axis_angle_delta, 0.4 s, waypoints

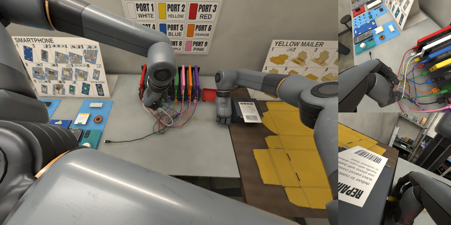R 510 -150 -1, 0 -22 -98, -99 -12 3, 1, tips 17 33 108, 25 57 110, 6 44 75, -13 40 66. L 410 147 158, 33 -36 -87, 36 -81 47, 16, tips 17 -30 124, 25 -63 124, 6 -63 125, -13 -40 66. Base. Head 18 58. Camera 116 22 576, 51 17 -84, 31 -95 0

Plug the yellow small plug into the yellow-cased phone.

right position: 0.0 0.0 0.0; gripper: 0.0; thumb: 0.2 0.9 -0.5; index: 0.0 -0.9 -0.6; middle: 0.0 0.0 -0.3; ring: 0.0 0.0 -0.3
left position: -2.2 -6.7 0.3; rotation: -0.94 -0.35 0.00 19.1; gripper: 1.6; thumb: 0.0 0.0 0.0; index: 0.0 0.0 0.0; middle: 0.0 0.0 0.0; ring: 0.0 0.0 0.0
head: 0.1 0.0
